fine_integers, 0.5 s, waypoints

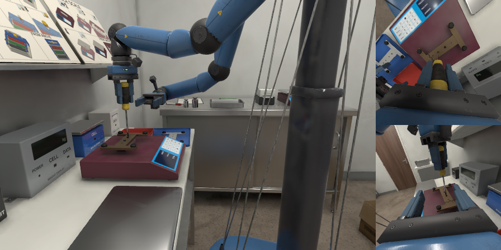R 473 -252 211, 40 91 -6, 91 -40 0, 70. L 546 -131 244, 0 0 -100, 88 47 0, 31. Base. Camera 463 740 363, -16 -96 -25, -99 17 -1
47291,-25198,21056,-15628,-10187,-14699,7010,54642,-13056,24435,-16131,-26944,51,3084,0,0,0

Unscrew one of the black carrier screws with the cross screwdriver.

47267,-25178,21064,-15627,-10187,-14701,7010,54907,-13003,23972,-25737,-18078,6,0,4,4,4
